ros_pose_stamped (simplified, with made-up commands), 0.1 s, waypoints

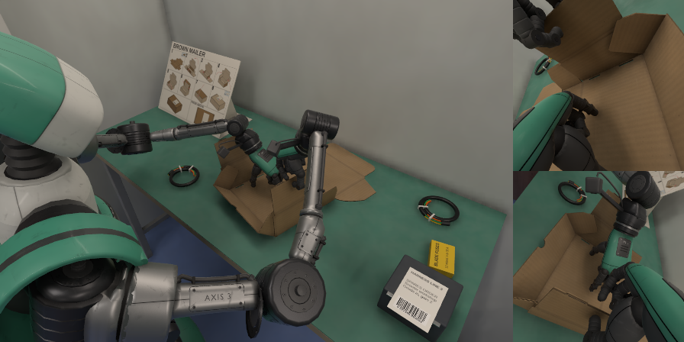R 550 -73 126, -1 -16 -99, 10 98 -16, 13, tips 17 24 106, 19 60 106, 7 45 66, -10 42 59, -22 42 52. L 561 41 15, 1 -2 -100, -38 93 -2, 65, tips 16 10 122, 16 -96 126, 7 -44 74, -10 -41 66, -21 -39 59. Base. Camera 150 -533 668, 42 65 -63, 82 -57 -5
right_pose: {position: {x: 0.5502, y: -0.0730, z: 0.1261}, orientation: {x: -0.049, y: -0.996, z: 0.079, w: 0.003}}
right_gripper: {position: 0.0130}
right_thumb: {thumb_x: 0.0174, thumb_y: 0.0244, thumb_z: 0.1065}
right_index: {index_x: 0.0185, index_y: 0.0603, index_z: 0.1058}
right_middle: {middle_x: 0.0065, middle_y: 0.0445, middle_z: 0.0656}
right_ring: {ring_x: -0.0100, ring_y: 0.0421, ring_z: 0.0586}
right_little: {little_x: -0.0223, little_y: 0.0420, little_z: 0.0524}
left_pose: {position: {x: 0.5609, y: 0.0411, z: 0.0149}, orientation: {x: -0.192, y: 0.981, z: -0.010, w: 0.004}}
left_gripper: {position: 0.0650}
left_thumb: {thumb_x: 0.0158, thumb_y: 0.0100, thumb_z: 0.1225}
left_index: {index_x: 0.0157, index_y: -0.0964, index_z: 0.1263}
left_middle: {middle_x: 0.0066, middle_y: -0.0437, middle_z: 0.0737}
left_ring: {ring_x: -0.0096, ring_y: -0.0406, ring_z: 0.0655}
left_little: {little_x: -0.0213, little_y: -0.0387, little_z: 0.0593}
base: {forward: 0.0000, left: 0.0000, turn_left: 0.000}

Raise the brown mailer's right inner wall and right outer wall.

right_pose: {position: {x: 0.5518, y: -0.0701, z: 0.1443}, orientation: {x: -0.049, y: -0.998, z: 0.043, w: 0.001}}
right_gripper: {position: 0.0201}
right_thumb: {thumb_x: 0.0156, thumb_y: 0.0202, thumb_z: 0.1056}
right_index: {index_x: 0.0176, index_y: 0.0657, index_z: 0.1066}
right_middle: {middle_x: 0.0065, middle_y: 0.0440, middle_z: 0.0718}
right_ring: {ring_x: -0.0100, ring_y: 0.0413, ring_z: 0.0635}
right_little: {little_x: -0.0217, little_y: 0.0402, little_z: 0.0562}
left_pose: {position: {x: 0.5585, y: 0.0416, z: 0.0008}, orientation: {x: -0.191, y: 0.982, z: 0.004, w: -0.002}}
left_gripper: {position: 0.0612}
left_thumb: {thumb_x: 0.0192, thumb_y: 0.0079, thumb_z: 0.1229}
left_index: {index_x: 0.0170, index_y: -0.0928, index_z: 0.1268}
left_middle: {middle_x: 0.0066, middle_y: -0.0437, middle_z: 0.0736}
left_ring: {ring_x: -0.0096, ring_y: -0.0413, ring_z: 0.0652}
left_little: {little_x: -0.0209, little_y: -0.0389, little_z: 0.0586}
base: {forward: 0.0003, left: -0.0002, turn_left: -0.001}
